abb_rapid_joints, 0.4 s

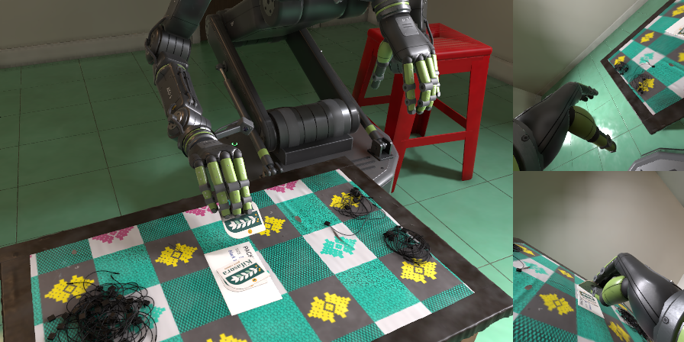R joints -22 24 11 100 -16 10 42, 454 -368 462, 79 2 -61, 61 1 79, 0, tips 16 37 124, 22 48 125, 4 49 124, -12 47 121, -27 48 109. L joints 20 -5 -51 124 -19 -115 41, 358 -26 553, 0 0 -100, -100 0 0, 96, tips 15 12 123, 21 -106 124, 4 -106 125, -13 -107 122, -28 -104 102. Torso joints 74. Camera 976 -563 901, -77 32 -55, 39 92 0
T_ROB_R: MoveAbsJ [-21.6,23.9,10.6,100.1,-15.9,9.9,42.0], vmax, fine, tool0;
T_ROB_R: g_MoveTo 0.0;
T_ROB_R: Set_thumb [15.5,36.8,123.5];
T_ROB_R: Set_index [22.0,48.1,124.9];
T_ROB_R: Set_middle [3.9,48.7,123.9];
T_ROB_R: Set_ring [-12.1,46.7,121.3];
T_ROB_R: Set_little [-27.3,48.5,108.7];
T_ROB_L: MoveAbsJ [19.5,-5.5,-50.8,123.5,-18.7,-115.1,40.7], vmax, fine, tool0;
T_ROB_L: g_MoveTo 96.0;
T_ROB_L: Set_thumb [15.1,12.0,123.1];
T_ROB_L: Set_index [21.1,-105.6,124.2];
T_ROB_L: Set_middle [4.0,-106.2,125.3];
T_ROB_L: Set_ring [-12.6,-106.9,121.5];
T_ROB_L: Set_little [-28.2,-104.4,102.2];
Set_torso [74.3];

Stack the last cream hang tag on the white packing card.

T_ROB_R: MoveAbsJ [-8.7,30.5,3.9,89.1,-14.0,5.8,44.4], vmax, fine, tool0;
T_ROB_R: Set_thumb [16.3,47.7,119.8];
T_ROB_R: Set_index [20.0,39.4,121.1];
T_ROB_R: Set_middle [4.0,47.8,123.4];
T_ROB_R: Set_ring [-11.7,44.8,120.4];
T_ROB_R: Set_little [-27.3,48.4,108.7];
T_ROB_L: MoveAbsJ [19.5,-5.4,-50.8,123.6,-18.7,-115.1,40.7], vmax, fine, tool0;
